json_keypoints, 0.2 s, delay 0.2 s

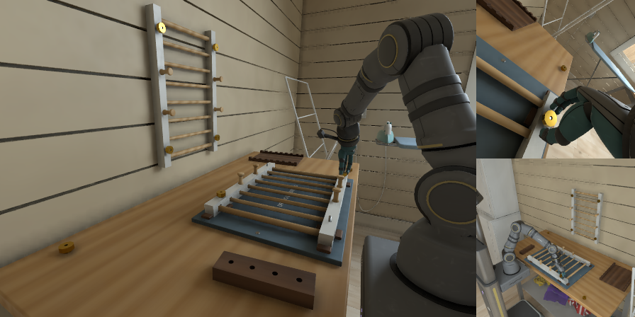R 249 -404 63, 3 14 -99, -23 -96 -14, 36, tips 13 15 104, 20 64 105, 6 64 105. Base. Camera 216 474 309, 45 -86 -24, -89 -46 0
{"arm": {"points": [244.5, -420.0, 182.2, 254.9, -376.6, 67.4, 242.2, -430.7, 59.5], "thumb": [12.8, 14.9, 104.0], "index": [20.2, 63.6, 105.5], "middle": [5.7, 63.8, 105.1]}, "base": [0.0, 0.0, 0.000]}

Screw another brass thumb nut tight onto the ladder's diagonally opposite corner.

{"arm": {"points": [257.6, -421.2, 184.3, 235.9, -383.0, 69.1, 264.4, -431.0, 61.6], "thumb": [13.0, 14.5, 103.9], "index": [20.1, 63.7, 105.5]}, "base": [0.0, 0.1, 0.000]}
